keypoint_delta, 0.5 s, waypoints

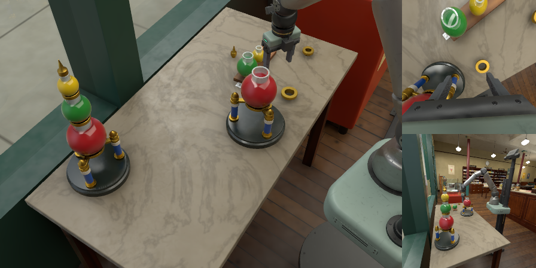R 224 924 1066, 0 100 0, 90 0 44, 76. Base. Camera 1085, -2 77 64, 100 3 0

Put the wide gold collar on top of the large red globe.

R557612501500501501500501501 B500500500
